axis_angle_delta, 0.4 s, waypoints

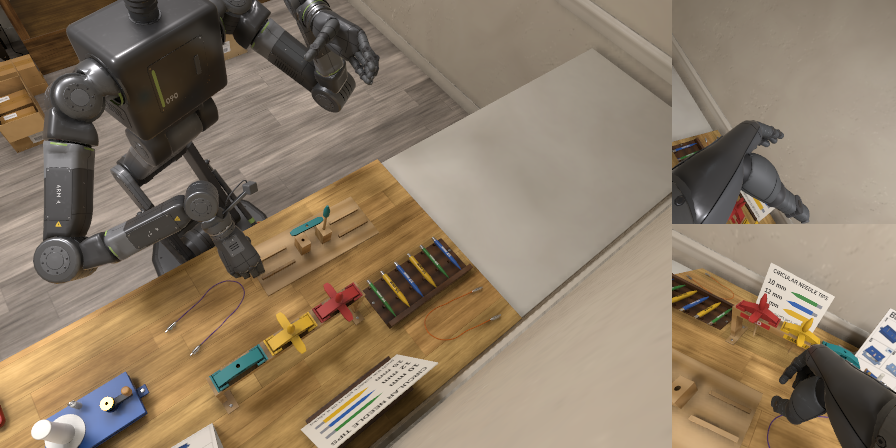R 452 -172 157, 8 21 -97, 95 -31 1, 10, tips 15 29 124, 16 64 125, 6 44 74, -10 40 66, -22 39 60. L 442 99 590, 51 -86 1, -86 -51 4, 96, tips 15 12 123, 21 -106 124, 4 -106 125, -13 -107 122, -28 -104 102. Base. Camera 801 -465 1142, -24 45 -86, 78 61 10

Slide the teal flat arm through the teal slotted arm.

right position: -2.3 14.0 -3.4; rotation: -0.93 0.37 -0.07 6.4; thumb: 0.0 0.0 0.0; index: 0.0 0.1 0.0; middle: 0.0 0.0 0.0; ring: 0.0 0.0 0.0; little: 0.0 0.0 0.0
left position: 0.0 0.1 0.0; rotation: -0.01 -0.84 -0.54 0.1
base: 0.0 0.0 0.0
